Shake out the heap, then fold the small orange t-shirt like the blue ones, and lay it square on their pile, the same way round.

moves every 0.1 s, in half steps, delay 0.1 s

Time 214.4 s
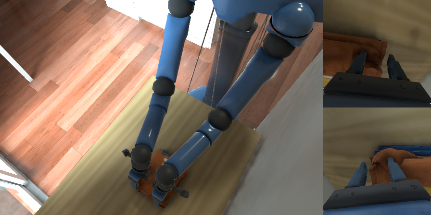C562 R458769298484596475552529580056e488718390 L482770281486597478447474419056e546720351

L502502498
R500500500 L503502493498500502500
L504500489
L508500487
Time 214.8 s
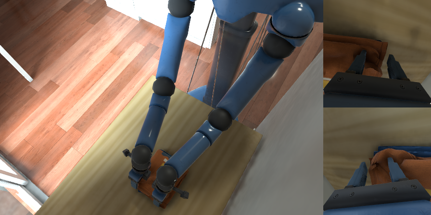C562 R457770298484596476553529580056e488718390 L482771280486596478447474419056e546721351

L508498485498500500500
L508498485
L508498487
L507500491
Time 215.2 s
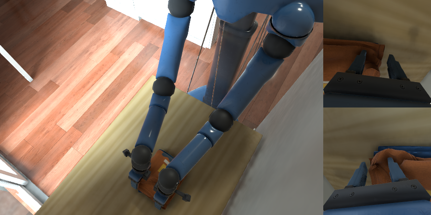C562 R457770298484596476553529580056e488718390 L484771277485596477447473420056e547720349

hold
hold
L500500500
L500500500498500500500
hold
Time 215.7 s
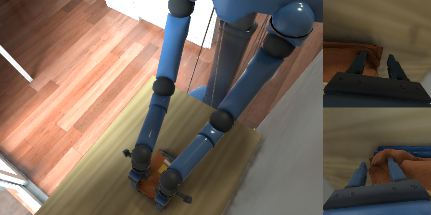C562 R457770298484596476553529580056e488718390 L485771276485596477447473420056e547719349

hold
hold
R500488500 L500486500
R500472500502500498500 L500470500
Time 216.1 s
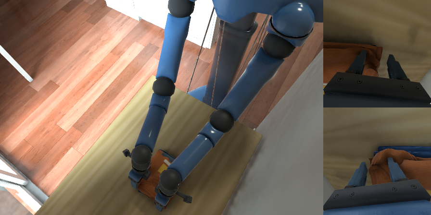C562 R458769298484596476553529580056e488718390 L485770276485596476447472420056e547720349

R500462502 L502460502502500502500
R503460506 L505458505
R512462512502500500500 L508458515
R520466521504500497500 L514464526502500498500
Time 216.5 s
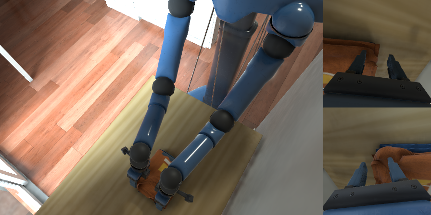C562 R458761299485596476553528580056e488717389 L485762277484596477447472420056e547719348

R525472529 L520470537
R530478534 L525476545
R537486541 L530486552
R542492546 L533492556
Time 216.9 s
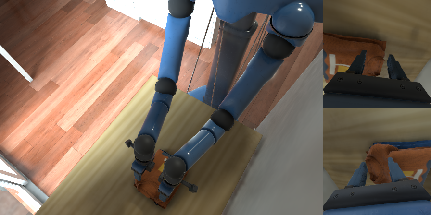C562 R464756306486596477553527580056e490722392 L490756286485596478447473419056e549726353

R546498549 L534498562
R546502551 L536502565
R540504546 L531504556
R532504536 L525504543
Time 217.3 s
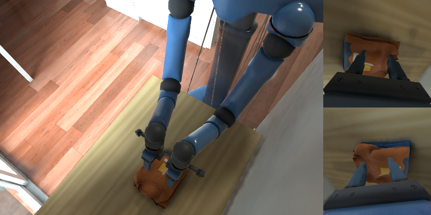C562 R474755317486596477553527580056e496733400 L498755299485596478447473419056e555737361

R517502518 L514502524
hold
hold
L498500500502500500500
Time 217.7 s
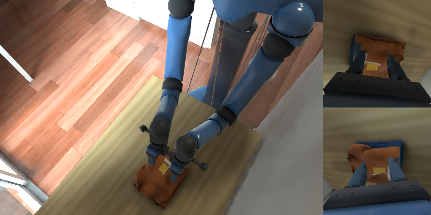C562 R477756321486596478553526580056e498737403 L500756304485596478447473419056e557741365

L500500500
R500500502 L502502500
R502512502504500499500 L502512500502500498500
R504524499506498497500 L502526500503500495500
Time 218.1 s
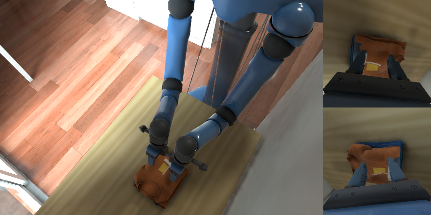C562 R477756321486597478553526580056e498737403 L500756304486597479447474419056e557741364

R506532497505498495500 L502534500505500495500
R506538499507500495500 L502538500507500495500
R506540499508500497500 L502540500508500497500
R504538499506500497500 L502540500506500497500
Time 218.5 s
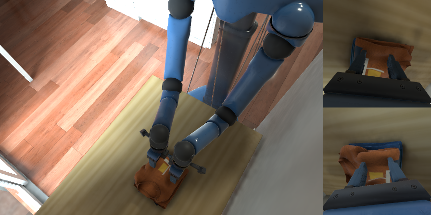C562 R478765320489598484553519582056e498737403 L500765303489598484446481418056e558741364

R502534500505500495500 L502534500505500495500
R500528500 L502526500
R500516500502500498500 L500516500502500500500
hold
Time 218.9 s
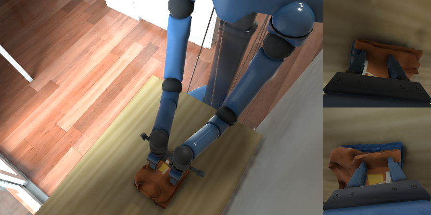C562 R478771320491599487554516583056e497737403 L501771303492599487446484417056e558741364

R500502500 L500500500
L500502500
L500502500
hold
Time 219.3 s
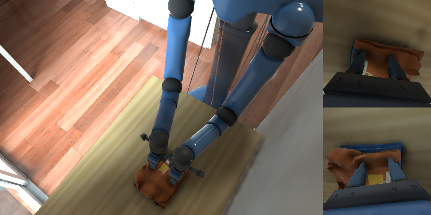C562 R478772320492599487554515583056e497737403 L501772303491599487446485417056e558742364

hold
R500484502496500503500 L502484502496500501500
R501468504493502505500 L503466504492500503500
R503456506491502507500 L505454503491500505500
R501450506491500507500 L505448503491500507500
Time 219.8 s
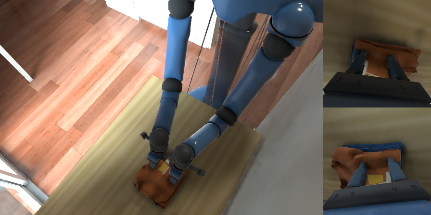C562 R478768320490598485554518582056e498738404 L501768304490598484446482418056e558742365

R501450506489500508500 L505448503489500508500
R499452506487500508500 L507452505487500508500
R500462516487500510500 L512462512487502508500
R502470528487500510500 L521470519487502508500
